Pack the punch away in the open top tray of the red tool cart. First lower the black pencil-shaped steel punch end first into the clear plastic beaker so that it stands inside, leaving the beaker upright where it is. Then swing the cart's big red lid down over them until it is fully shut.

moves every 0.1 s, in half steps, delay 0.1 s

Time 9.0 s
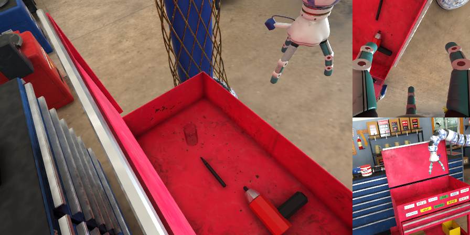C551 R568610374500600500585500553142t500418647i571541647m429541647e531547427

R501498504
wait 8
R500498502t500501500i499500500m501500500
R500502500499502496500t500512500i490494500m510494500
R501506496498504489500e467516490
R499518487497508479500t500510499i491495499m509495499e440530484
R493528476497512469500t500507499i491495499m509495499e418546475
R491534469496514462500t500506500i490495500m510494500e404556480
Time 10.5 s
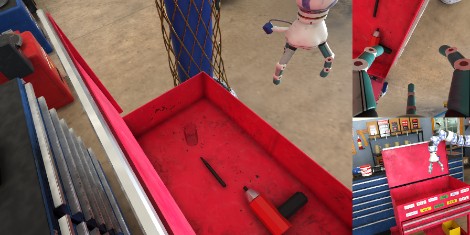C551 R568613372510600499586492550118t500433646i558533647m442533647e523551425

R492532465495516458500t500505500i490494500m510494500e406556482
R492532465494516455500t500506500i489494500m511494500e403560492
R487534458491520449500t500507500i490494500m510494500e394564506
R480538454488524444500t500508500i490494499m510494499e383578516
R474538453485530439500t500509500i490494495m510494495
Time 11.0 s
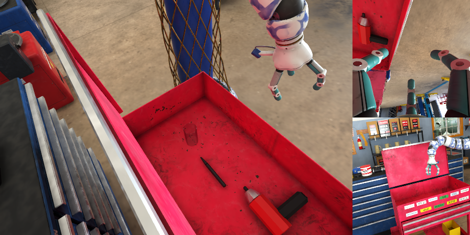C551 R567620364537593494586469541090t500442646i543525647m457525647e507561423

R470532452483534439500t500509500i490494491m510494491
R467532457485538441500t500509500i488493488m512493488
R464528459484540443500t500511495i489494491m511494491
R460526460484544445500t500512492i496498495m504498495
R457528463486546447500t500512489i498499498m502499498
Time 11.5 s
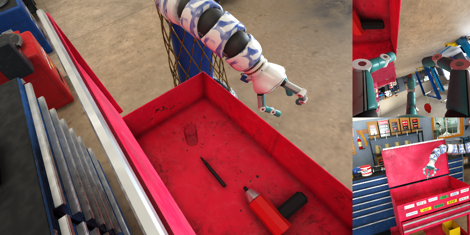C551 R561627352569566470573435523050t500460642i526515633m474515633e482583433

R453526462487550450500t500513490i498498499m502499499
R454528467487552452500t500509496i498499499
R454530469488554454500t500505502i490494495m510494495
R457528474490556457500t500494504i499500500m501499500
R458530478492556457500t500498497
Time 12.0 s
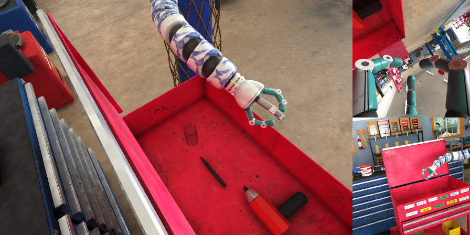C551 R553632344571541443554416508034t500472636i520512630m480512630e476598444

R463532483493558459500t500502496
R470532489495558460500t500511494i493496497m507496497
R479530495496556462500t500503499i501500500m499501500
R487526503497548469500i502501501m498501501
R492520506498540475500
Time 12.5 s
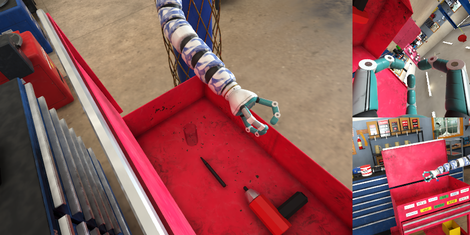C551 R546638339552520417527404494032t500475632i520512631m479512631e482613457

R496514507499534479500e525510516
R498512508499536477500e532506514
R502512511502544472500
R501514515508552467500
R494518517514556466500
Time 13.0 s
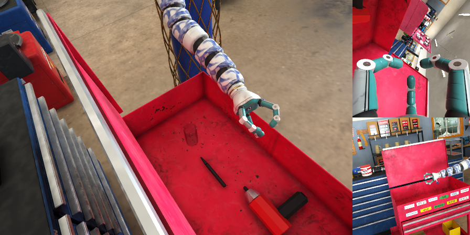C551 R544641340531513406506401488038t500473632i523514632m477513633e488617462

R484522517520556468500
R470524514528556469500
R459530509534552469500
R450532503542546469500
R447536500546540470500
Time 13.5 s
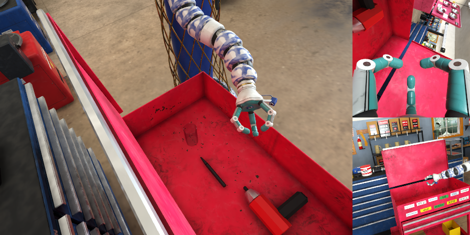C551 R538647343498528404475407473038t500473632i524514632m476513633e503619466

R441538499550536469500
R436542502552530469500
R438540502553526465500
R438534502553522465500
R437530504556518464500
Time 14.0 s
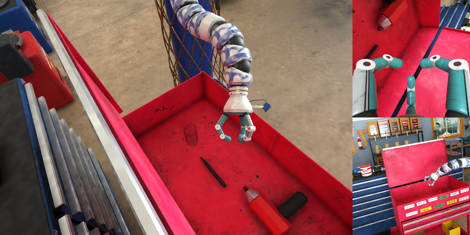C551 R524657343488563423447431452038t500473632i524514632m476513633e504613458

R436528510556516464500
R432526517556518462500
R435520522554518463500
R438516527553518467500
R441512532548518472500
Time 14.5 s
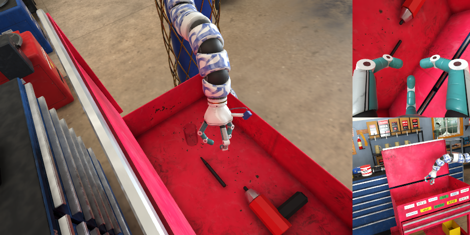C551 R510664346501589455425470440038t500473632i524514632m476513633e495604444

R452506532542516477500
R462506532535514483500
R471504526527512488500
R481502520520508494500
R489498510511504496500
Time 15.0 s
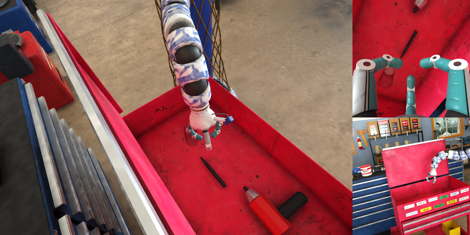C551 R501667353511597479417497445038t500473632i524514632m476513633e486598434

hold
hold
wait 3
R501496504
hold
hold
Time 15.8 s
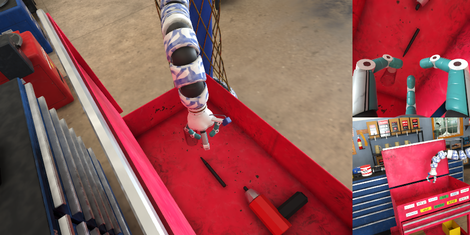C551 R501666353511598483416500445038t500473632i524514632m476513633e485597432

hold
R499498504
R499508504e494508499
R499522504e494522499
R501538502e497538497
R501550502e499548498
R504556501e500552498
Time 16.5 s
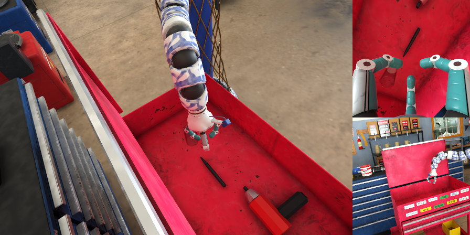C551 R500670353511598483416500445038t500473632i524514632m476513633e484600432

R501554502e500552498
R501550502e500552498
R500548502e500552500
R500550502e500552498
R501548502e500550498
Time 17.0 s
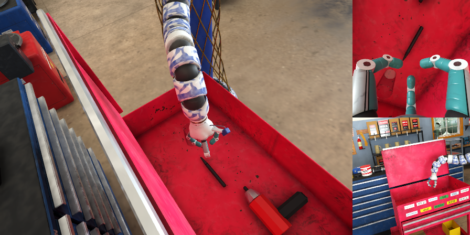C551 R501682353511598483416500445038t500473632i524514632m476513633e485611432

R501546502e500548498
R501544502e499548498
R500548502e499550498
R500550502e499552498
R501548502e500552498
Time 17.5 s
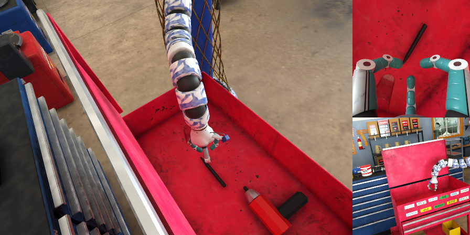C551 R501693353511598483416500445038t500473632i524514632m476513633e485622432

R501540502e498550500
R501526502e498538500
hold
hold
hold
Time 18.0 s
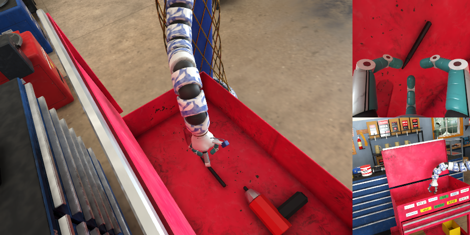C551 R501701353511598482416500445038t500473632i524514632m476513633e484631432

hold
R500518500500502500500
R501538496
R502560492
R500570490500502500500
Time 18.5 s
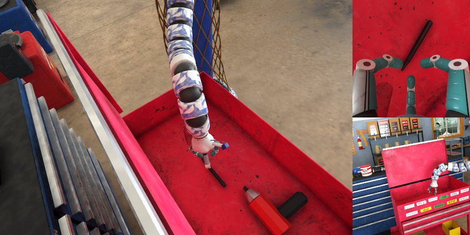C551 R501705352511598483416500446038t500473632i524514632m476513633e485632431

R499570496
R501560496
R500548500498502501500
R500536500
R499522504
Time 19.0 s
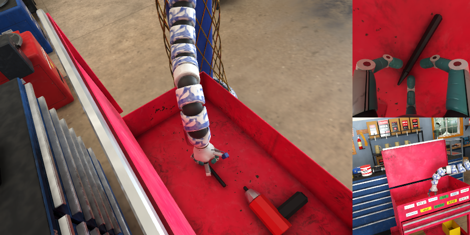C551 R501719351511598483415500447038t500473632i524514632m476513633e488634428

hold
hold
hold
R500502500500500500500t500505500i496498500m503498501
R500504500
Rt500505500i496497500m503498501
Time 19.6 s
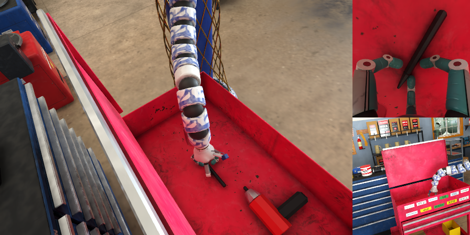C551 R501721351510598483415500447036t500474632i523513633m478513632e489635428

R501502502t500503500i496497500m503498501
Rt500502500i496497500m503499501
Rt500503500i496498500m503499501
Rt500503500i496498500m503498501
Rt500504500i500501500
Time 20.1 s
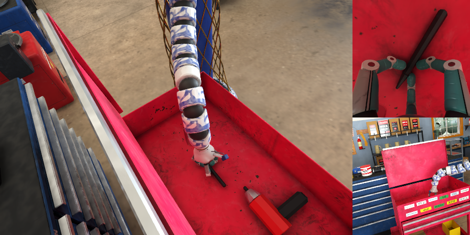C551 R501721351510598483415500447022t500480632i517510633m484510631e489635428

Rt500500499i499499499m499500501
Rt500501498i496497497m501499499
R501494502497500497500t500502498i495496497m502498499
R501484502495500497500t500504499m503497499
R500472500493500496500t500504499
R501462496491500496500i499497499
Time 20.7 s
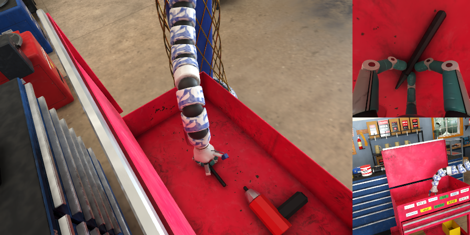C551 R501720351512598481415500447017t500481633i513509631m487508631e488636429

R503458497489500493500t500503498i501497500m500499500
R507456496488500491500
R508452492486500491500t500505497i499496499m501497499
R509452488486500491500m503496498
R513450480486500491500i496499498
